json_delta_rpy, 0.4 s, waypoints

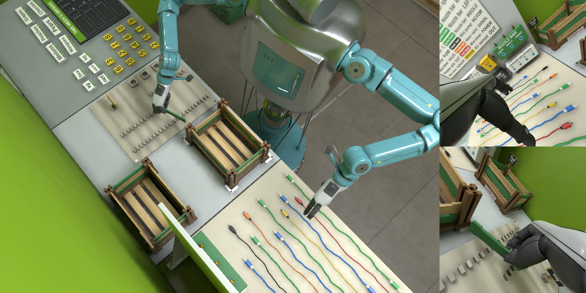R 438 -306 88, -1 0 -100, 99 13 -1, 1, tips 15 39 124, 25 55 125, 6 55 125. L 407 389 219, 0 0 -100, -100 0 0, 96, tips 15 12 123, 21 -106 124, 4 -106 125. Base. Camera 868 335 1476, -30 -24 -92, -64 77 0

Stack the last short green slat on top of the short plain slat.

{"right": {"position": {"x": -17.5, "y": 56.4, "z": 40.5}, "rotation": {"roll": 1.4, "pitch": 0.4, "yaw": 25.7}, "grip": 0.00, "thumb": {"thumb_x": 1.8, "thumb_y": 16.3, "thumb_z": -6.4}, "index": {"index_x": -2.2, "index_y": -8.3, "index_z": -3.0}, "middle": {"middle_x": -0.5, "middle_y": -7.0, "middle_z": -3.2}}, "left": {"position": {"x": -0.1, "y": -0.1, "z": 0.0}}}
